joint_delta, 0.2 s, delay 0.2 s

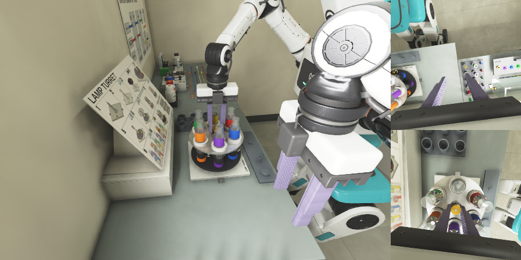R joints 135 -2 -131 87 -35 64 143, 437 10 151, 0 0 -100, -100 -7 0, 29. L joints 136 79 -101 118 -65 115 -127, 313 368 247, 0 0 -100, -15 99 0, 60. Torso joints 290. Base. Camera 452 576 547, 9 -81 -58, -100 -7 -5

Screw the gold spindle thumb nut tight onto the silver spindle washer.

R507493491499510496542511 B500500500
